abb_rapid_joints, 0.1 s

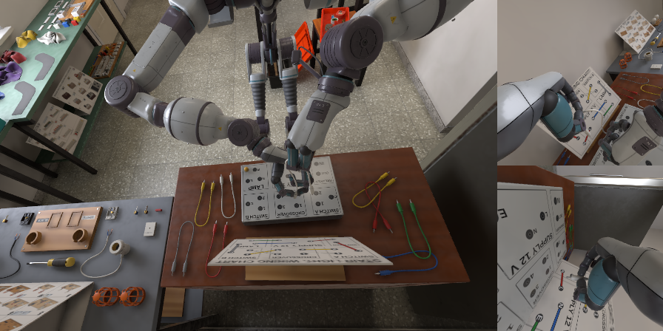R joints 94 44 -85 113 24 -29 -16, 775 22 138, 87 10 -49, -9 99 6, 0, tips 23 42 134, 29 66 136, 9 54 83. L joints -34 141 63 109 74 -40 52, 764 29 320, 16 -8 -98, -85 50 -18, 0, tips 24 -48 134, 28 -64 136, 9 -56 79. Torso joints 463. Base. Camera 1030 -27 799, -49 -12 -86, 3 99 -16
T_ROB_R: MoveAbsJ [94.1,43.5,-84.6,113.0,24.3,-28.6,-15.8], vmax, fine, tool0;
T_ROB_R: g_MoveTo 0.0;
T_ROB_R: Set_thumb [23.2,42.0,133.6];
T_ROB_R: Set_index [28.9,66.2,135.7];
T_ROB_R: Set_middle [8.9,54.1,83.2];
T_ROB_L: MoveAbsJ [-33.6,140.8,62.5,109.3,73.9,-40.5,52.1], vmax, fine, tool0;
T_ROB_L: g_MoveTo 0.0;
T_ROB_L: Set_thumb [24.4,-48.1,133.9];
T_ROB_L: Set_index [28.0,-64.3,136.4];
T_ROB_L: Set_middle [8.6,-55.8,78.7];
Set_torso [463.0];
Set_base [0.0,0.0,0.0];

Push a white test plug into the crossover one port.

T_ROB_R: MoveAbsJ [92.4,43.4,-83.9,111.6,23.8,-25.7,-15.3], vmax, fine, tool0;
T_ROB_R: Set_thumb [26.2,58.6,125.2];
T_ROB_R: Set_index [30.5,50.6,126.3];
T_ROB_R: Set_middle [8.8,54.0,80.2];
T_ROB_L: MoveAbsJ [-34.9,141.1,61.9,109.1,71.8,-39.5,53.4], vmax, fine, tool0;
T_ROB_L: Set_thumb [25.4,-57.0,128.9];
T_ROB_L: Set_index [29.7,-55.2,130.3];
T_ROB_L: Set_middle [8.6,-55.6,77.9];
